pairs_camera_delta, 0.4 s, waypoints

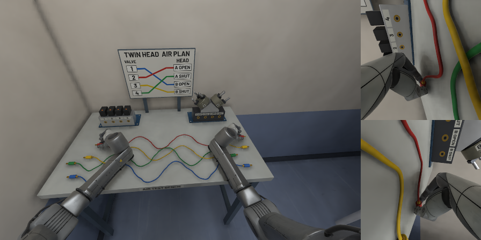R 363 99 857, 82 38 43, -12 -63 77, 1, tips 16 38 134, 17 64 135, 7 47 78, -11 44 69. L -455 137 810, -82 47 32, 6 64 -77, 1, tips 16 -37 135, 17 -62 135, 7 -47 76, -10 -43 68. Base. Camera 1483, 0 -77 -63

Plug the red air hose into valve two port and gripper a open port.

R: position x=-6 y=-9 z=-5 rotation rx=-0.6 ry=-0.4 rz=-0.3 grip=-1 thumb thumb_x=+5 thumb_y=+37 thumb_z=-18 index index_x=+7 index_y=-34 index_z=-18 middle middle_x=+0 middle_y=+0 middle_z=-5 ring ring_x=+0 ring_y=+0 ring_z=-4 | L: position x=+1 y=-11 z=-5 rotation rx=-1.1 ry=+1.1 rz=+0.2 grip=-1 thumb thumb_x=+5 thumb_y=-37 thumb_z=-18 index index_x=+7 index_y=+35 index_z=-19 middle middle_x=+0 middle_y=+0 middle_z=-5 ring ring_x=+0 ring_y=-1 ring_z=-5 | base forward=+0 left=+0 turn_left=+0.0
